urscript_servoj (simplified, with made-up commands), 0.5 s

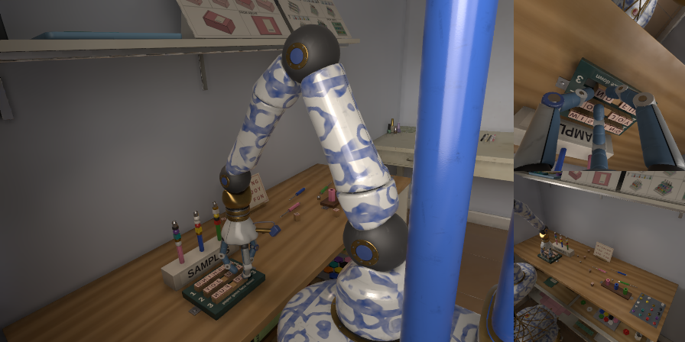R joints -2 15 2 132 4 33 -91, 389 31 52, 1 4 -100, -3 100 4, 23, tips 0 -18 145, 17 9 146, -18 9 146. Torso joints 478. Base. Camera -125 484 546, 65 -69 -32, -74 -66 -9
servoj([-0.0281, 0.2562, 0.0341, 2.3084, 0.0664, 0.5674, -1.5905])
rq_move(215)
set_thumb([0.000, -0.018, 0.145])
set_index([0.017, 0.009, 0.146])
set_middle([-0.018, 0.009, 0.146])
set_torso([0.478])
set_base([0.000, 0.000, 0.0000])

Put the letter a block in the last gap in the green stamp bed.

servoj([0.0792, 0.2452, 0.0100, 2.2084, 0.0535, 0.6871, -1.7704])
rq_move(200)
set_thumb([0.000, -0.023, 0.146])
set_index([0.020, 0.011, 0.146])
set_middle([-0.021, 0.012, 0.147])
set_base([0.000, 0.000, 0.0001])
